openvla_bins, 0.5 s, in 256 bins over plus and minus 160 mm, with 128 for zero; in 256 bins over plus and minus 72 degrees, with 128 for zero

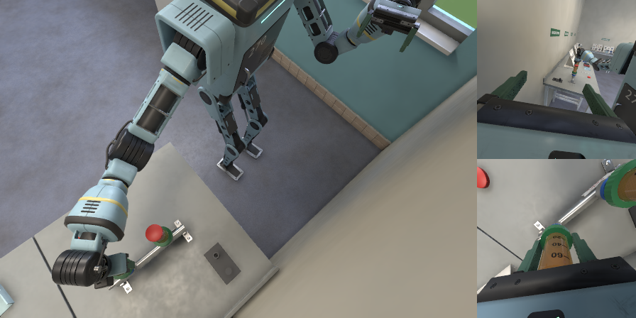R -342 314 731, -1 40 92, 97 -21 11, 58. L 398 -333 706, -55 79 -28, -83 -47 29, 110. Base. Camera 941, 1 -40 -92

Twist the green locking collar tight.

128 129 130 128 128 128 161 128 128 128 128 128 128 255 128 128 128
